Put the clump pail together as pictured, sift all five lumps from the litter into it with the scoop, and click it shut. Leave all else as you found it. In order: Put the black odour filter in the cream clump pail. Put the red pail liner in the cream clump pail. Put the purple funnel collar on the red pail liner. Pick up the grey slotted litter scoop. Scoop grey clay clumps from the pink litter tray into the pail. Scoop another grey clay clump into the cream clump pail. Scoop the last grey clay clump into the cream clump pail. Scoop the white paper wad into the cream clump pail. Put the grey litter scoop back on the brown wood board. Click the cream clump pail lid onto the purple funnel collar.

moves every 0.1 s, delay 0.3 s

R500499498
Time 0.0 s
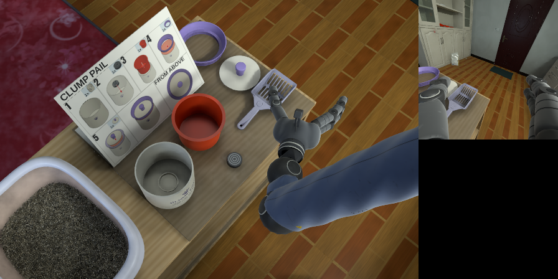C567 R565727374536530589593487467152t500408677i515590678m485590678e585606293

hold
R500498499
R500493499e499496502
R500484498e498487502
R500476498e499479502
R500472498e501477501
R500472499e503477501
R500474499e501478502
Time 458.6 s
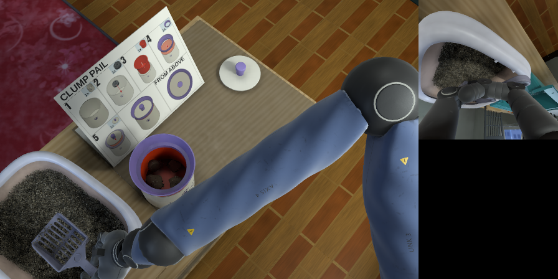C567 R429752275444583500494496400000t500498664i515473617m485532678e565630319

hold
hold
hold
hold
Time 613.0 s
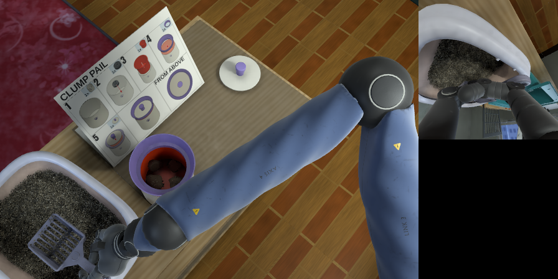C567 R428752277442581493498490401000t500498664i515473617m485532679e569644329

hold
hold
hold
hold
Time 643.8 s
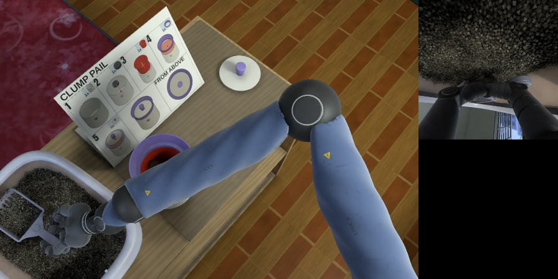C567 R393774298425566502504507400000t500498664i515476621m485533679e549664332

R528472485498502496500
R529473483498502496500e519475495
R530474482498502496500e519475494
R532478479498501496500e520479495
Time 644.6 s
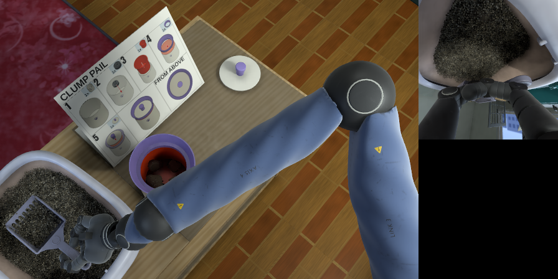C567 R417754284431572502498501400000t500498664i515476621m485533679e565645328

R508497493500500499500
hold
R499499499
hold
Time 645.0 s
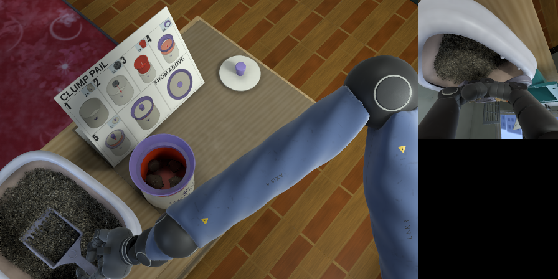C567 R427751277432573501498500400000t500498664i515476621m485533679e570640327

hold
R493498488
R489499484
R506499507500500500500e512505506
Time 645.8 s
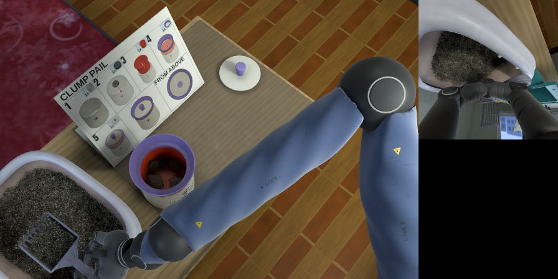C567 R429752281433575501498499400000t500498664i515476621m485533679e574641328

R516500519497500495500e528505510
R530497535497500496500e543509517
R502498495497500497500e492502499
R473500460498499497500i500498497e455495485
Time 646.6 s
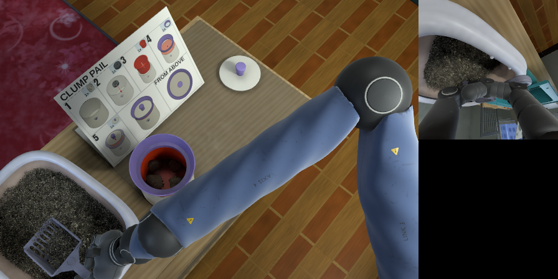C567 R425753273443582494498491400000t500498664i515475619m485533679e565638324

R478500471i500500501e469497490
R511500518e526506510
R524497530
R496497489
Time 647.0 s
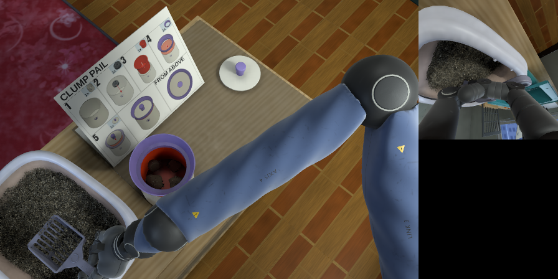C567 R425753272442581494498491400000t500498664i515473617m485533679e563638324

R475500464e460496487
R497501498i500502502e501500500
R525498533i500503503e542508515
R510497509e512505507
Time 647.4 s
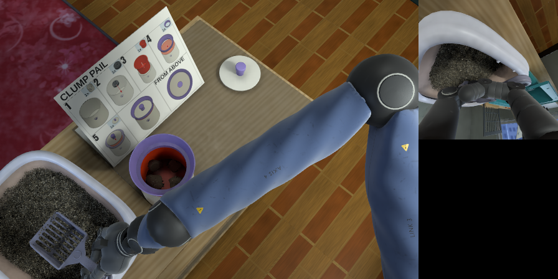C567 R425752273442581493498490401000t500498664i515473618m485532679e564638324

R478499466e461497488
R484501479i500501500e478499494
R519500527i500499499e536508513
R522496527
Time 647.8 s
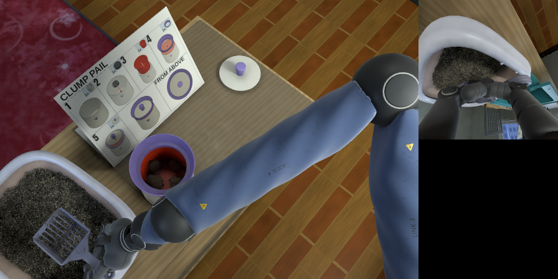C567 R429752277441581493498490401000t500498664i515476620m485532679e572639327

R492497484
R477500468
R491501490e492499497
R508498509
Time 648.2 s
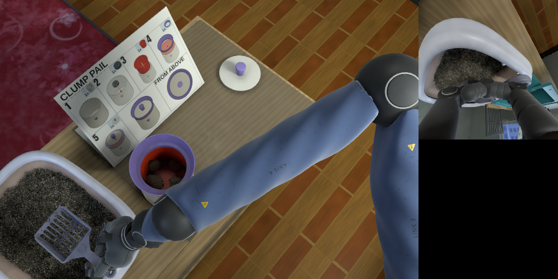C567 R429752277441581493498490401000t500498664i515475619m485532679e569640327

R510497509
hold
hold
hold
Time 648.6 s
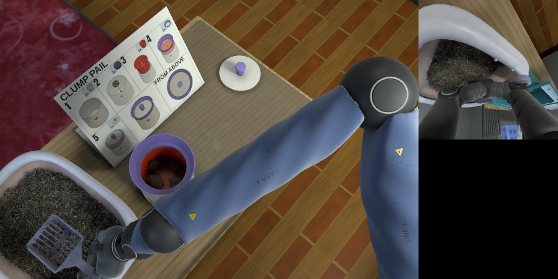C567 R428752277442581494498490400000t500498664i515475619m485532679e569639326

hold
hold
hold
hold
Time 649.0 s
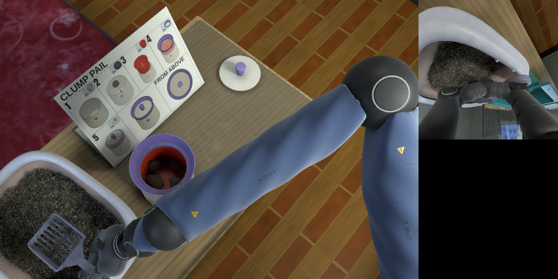C567 R428752276442581494498490400000t500498664i515475619m485532679e569639326

hold
hold
hold
hold
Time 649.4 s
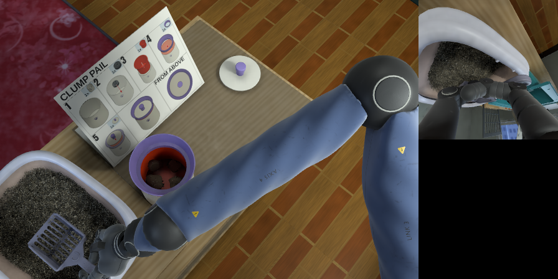C567 R428752277442581494498490400000t500498664i515475619m485532679e569639326

hold
hold
hold
hold
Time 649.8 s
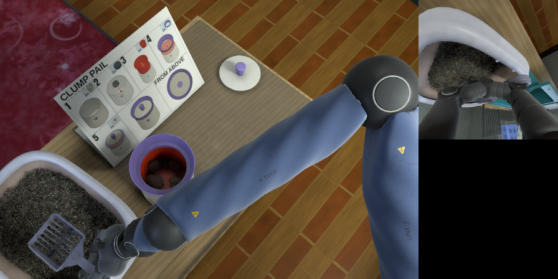C567 R428752277442581494498490400000t500498664i515475619m485532679e569639326

hold
hold
hold
hold
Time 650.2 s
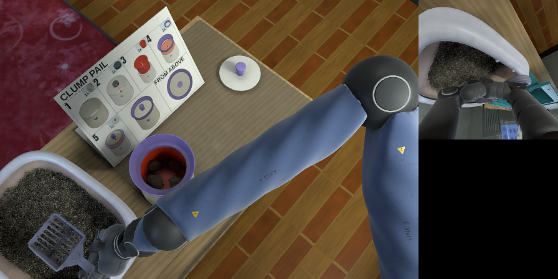C567 R428752277442581494498490400000t500498664i515475619m485532679e569639326

hold
hold
hold
hold
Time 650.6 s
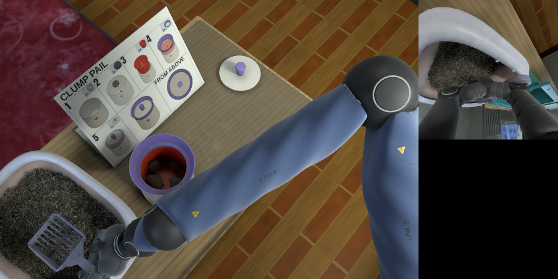C567 R428752277442581494498490400000t500498664i515475619m485532679e569639326

hold
hold
hold
hold
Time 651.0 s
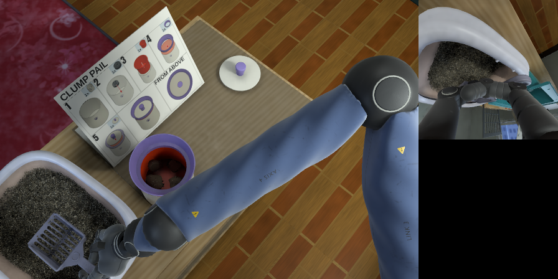C567 R428752277442581494498490400000t500498664i515475619m485532679e569639326

hold
hold
hold
hold
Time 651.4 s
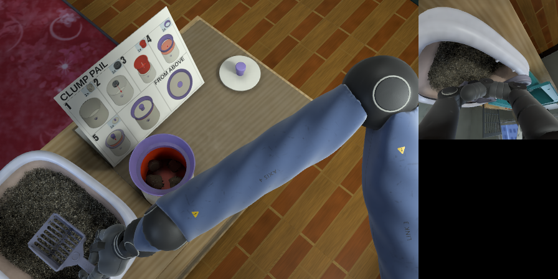C567 R428752277442581494498490400000t500498664i515475619m485532679e569639326

hold
hold
hold
hold
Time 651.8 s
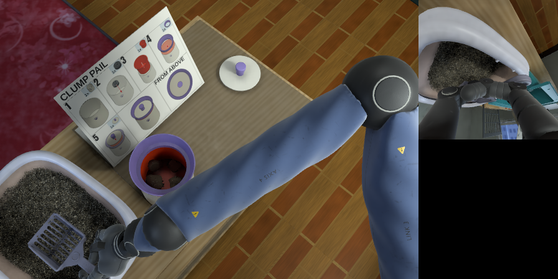C567 R428752277442581494498490400000t500498664i515475619m485532679e569639326

hold
hold
hold
hold
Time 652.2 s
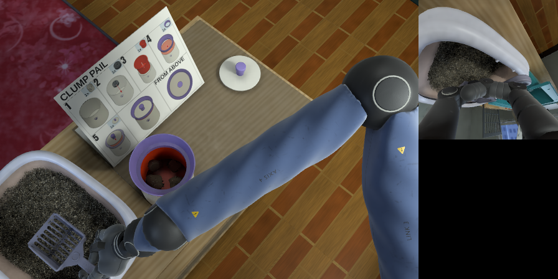C567 R428752277442581494498490400000t500498664i515475619m485532679e569639326

hold
hold
hold
hold
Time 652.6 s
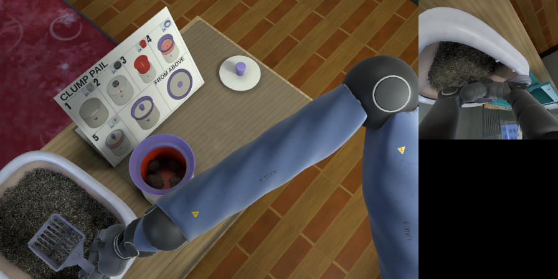C567 R428752277442581494498490400000t500498664i515475619m485532679e569639326

hold
hold
hold
hold
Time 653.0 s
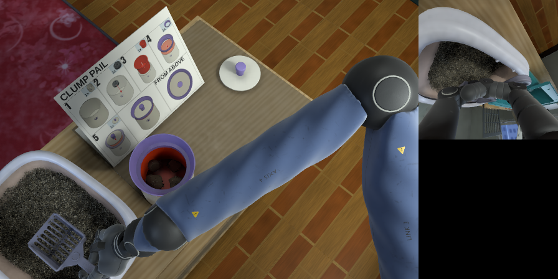C567 R428752277442581494498490400000t500498664i515475619m485532679e569639326

hold
hold
hold
hold
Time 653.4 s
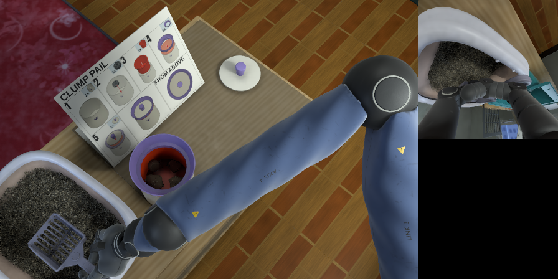C567 R428752277442581494498490400000t500498664i515475619m485532679e569639326

hold
hold
hold
hold
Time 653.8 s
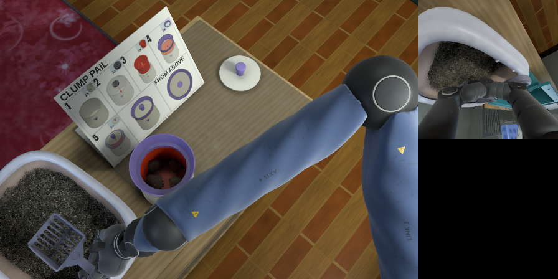C567 R428752277442581494498490400000t500498664i515475619m485532679e569639326

hold
hold
hold
hold
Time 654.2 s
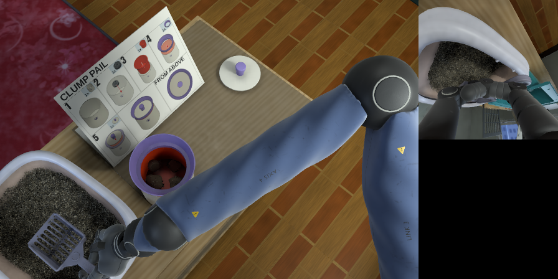C567 R428752277442581494498490400000t500498664i515475619m485532679e569639326

hold
hold
hold
hold
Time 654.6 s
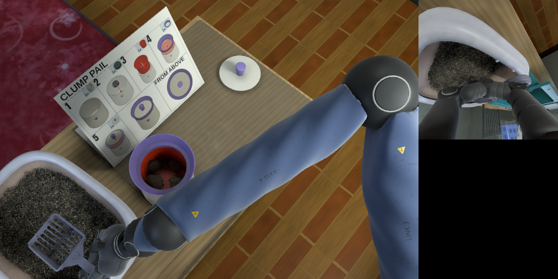C567 R428752277442581494498490400000t500498664i515475619m485532679e569639326

hold
hold
hold
hold
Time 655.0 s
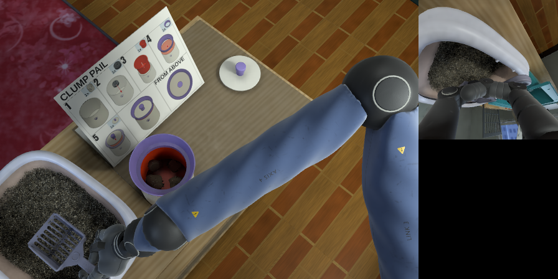C567 R428752277442581494498490400000t500498664i515475619m485532679e569639326

hold
hold
hold
hold
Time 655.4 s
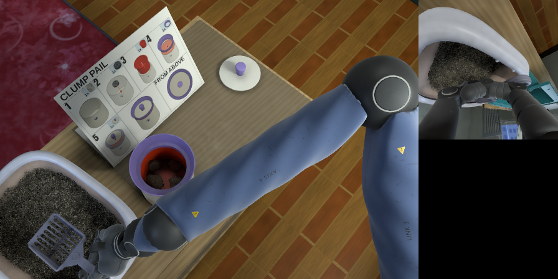C567 R428752277442581494498490400000t500498664i515475619m485532679e569639326

hold
hold
hold
hold
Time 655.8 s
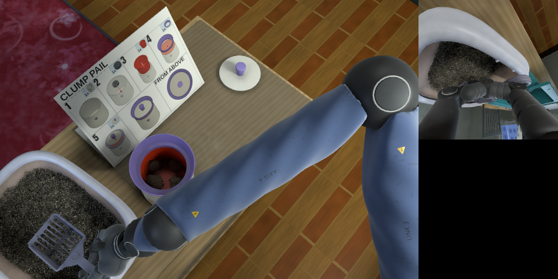C567 R428752277442581494498490400000t500498664i515475619m485532679e569639326

hold
hold
hold
hold
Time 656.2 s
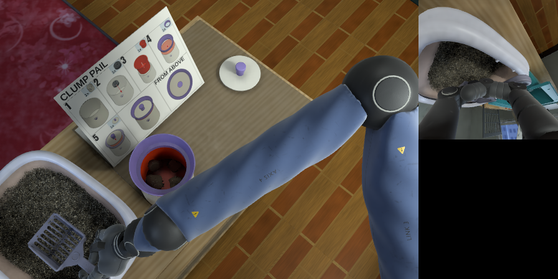C567 R428752277442581494498490400000t500498664i515475619m485532679e569639326

hold
hold
hold
hold
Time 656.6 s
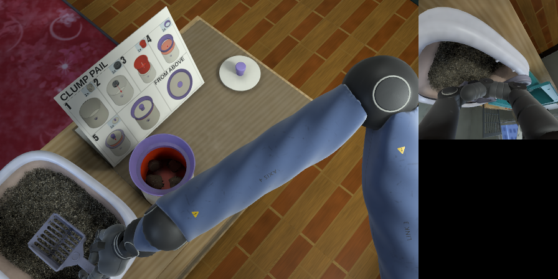C567 R428752277442581494498490400000t500498664i515475619m485532679e569639326

hold
hold
hold
hold
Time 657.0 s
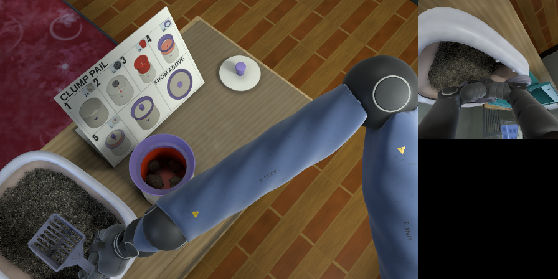C567 R428752277442581494498490400000t500498664i515475619m485532679e569639326

hold
hold
hold
hold
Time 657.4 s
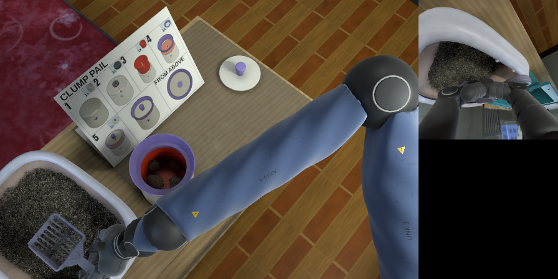C567 R428752277442581494498490400000t500498664i515475619m485532679e569639326

hold
hold
hold
hold
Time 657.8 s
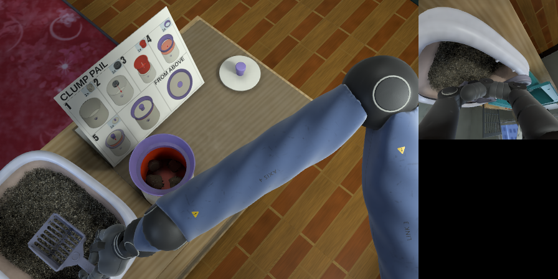C567 R428752277442581494498490400000t500498664i515475619m485532679e569639326

hold
hold
hold
hold
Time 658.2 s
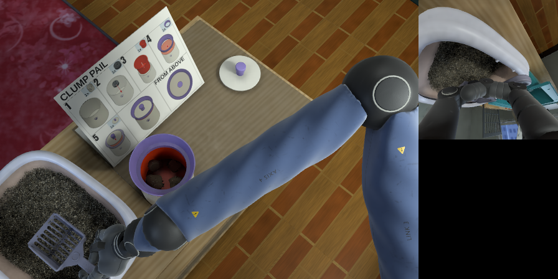C567 R428752277442581494498490400000t500498664i515475619m485532679e569639326

hold
hold
hold
hold
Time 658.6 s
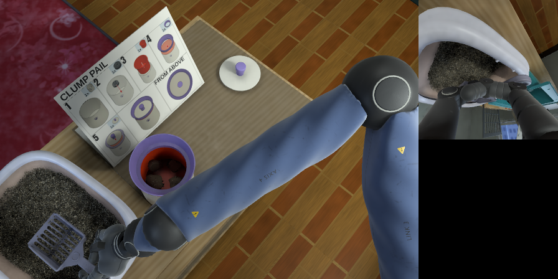C567 R428752277442581494498490400000t500498664i515475619m485532679e569639326

hold
hold
hold
hold
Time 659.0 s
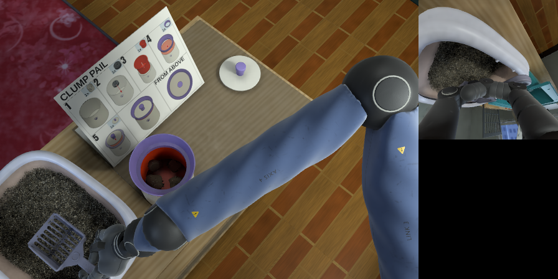C567 R428752277442581494498490400000t500498664i515475619m485532679e569639326

hold
hold
hold
hold
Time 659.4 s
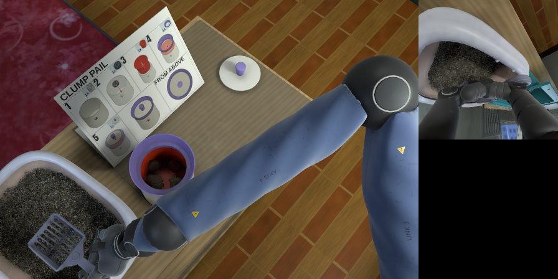C567 R428752277442581494498490400000t500498664i515475619m485532679e569639326

hold
hold
hold
hold
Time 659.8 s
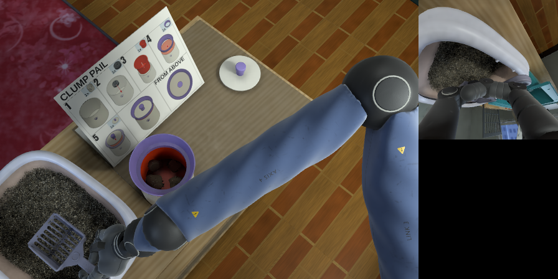C567 R428752277442581494498490400000t500498664i515475619m485532679e569639326

hold
hold
hold
hold
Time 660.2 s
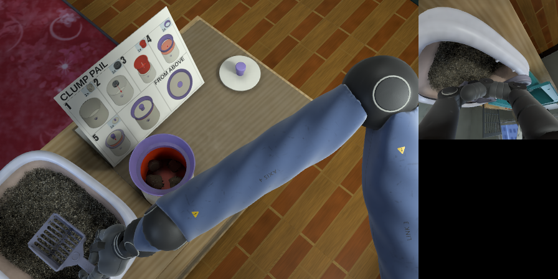C567 R428752277442581494498490400000t500498664i515475619m485532679e569639326

hold
hold
hold
hold
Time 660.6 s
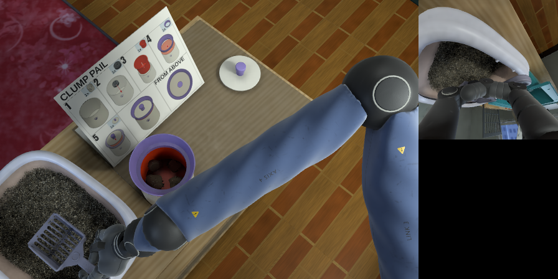C567 R428752277442581494498490400000t500498664i515475619m485532679e569639326

hold
hold
hold
hold
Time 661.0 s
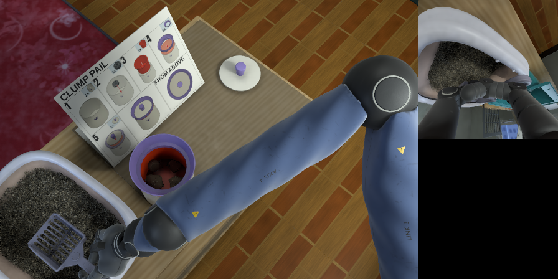C567 R428752277442581494498490400000t500498664i515475619m485532679e569639326

hold
hold
hold
hold
